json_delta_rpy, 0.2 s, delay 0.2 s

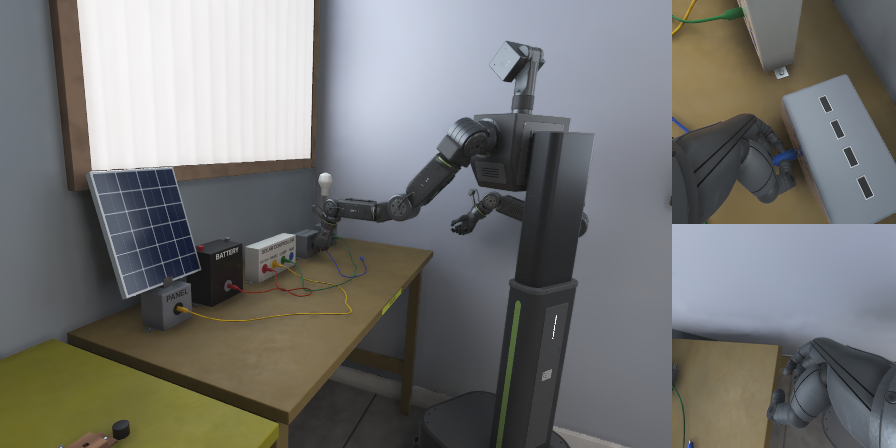R 361 -51 127, 37 83 -43, 47 -56 -68, 12, tips 14 22 90, 14 57 91, 5 37 62, -8 34 55, -18 32 50. L 582 461 36, 70 -21 -68, 48 -57 67, 1, tips 13 -30 89, 16 -48 91, 5 -38 53, -9 -36 47, -18 -35 43. Base. Camera -857 1176 477, 86 -47 -21, -48 -88 4

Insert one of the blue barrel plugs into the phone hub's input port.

{"right": {"position": {"x": -0.5, "y": 0.0, "z": 0.2}, "grip": 0.16}, "left": {"position": {"x": -0.4, "y": -0.1, "z": 0.4}}}
